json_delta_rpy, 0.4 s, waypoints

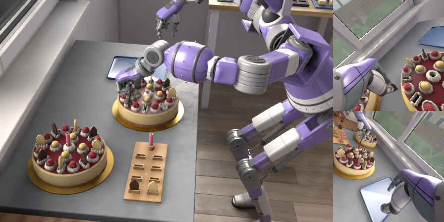R 477 -173 972, 0 0 -100, 94 34 0, 25, tips 15 19 125, 15 75 126, 6 43 74, -10 40 66. L 643 213 934, 0 1 -100, -89 46 1, 0, tips 15 -38 125, 17 -54 126, 6 -44 68, -10 -41 60. Base. Camera 678 1414 1756, -11 -80 -59, -99 10 4

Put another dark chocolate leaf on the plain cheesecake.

{"right": {"position": {"x": 0.0, "y": 0.0, "z": 0.2}, "thumb": {"thumb_x": 0.1, "thumb_y": 0.0, "thumb_z": 0.0}, "index": {"index_x": -0.1, "index_y": -0.1, "index_z": 0.0}, "middle": {"middle_x": 0.0, "middle_y": 0.2, "middle_z": -0.6}, "ring": {"ring_x": 0.0, "ring_y": 0.0, "ring_z": 0.1}}, "left": {"position": {"x": 1.3, "y": -44.6, "z": -2.2}, "rotation": {"roll": -0.4, "pitch": 0.2, "yaw": -17.4}, "thumb": {"thumb_x": 1.5, "thumb_y": -6.6, "thumb_z": -1.8}, "index": {"index_x": 0.9, "index_y": 6.7, "index_z": -1.5}, "middle": {"middle_x": 0.0, "middle_y": 0.0, "middle_z": -0.1}, "ring": {"ring_x": 0.0, "ring_y": 0.0, "ring_z": -0.1}}}
